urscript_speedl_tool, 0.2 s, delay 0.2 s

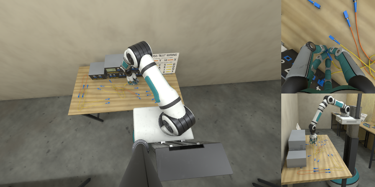R -60 895 535, 30 95 -8, -92 31 24, 35, tips 0 -20 145, 9 -1 147, 17 22 141, -16 22 141, -9 -1 146. Base. Camera 950, 0 91 41, 100 0 0

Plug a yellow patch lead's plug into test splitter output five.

speedl(in_tool([-0.016, 0.004, -0.012, 0.06, -0.23, -0.24]), a=5)
rq_move(202)
set_thumb([0.000, 0.000, 0.000])
set_index([0.000, 0.000, 0.000])
set_middle([0.000, 0.000, 0.000])
set_ring([0.000, 0.000, 0.000])
set_little([0.000, 0.000, 0.000])
set_base([0.000, 0.000, 0.00])
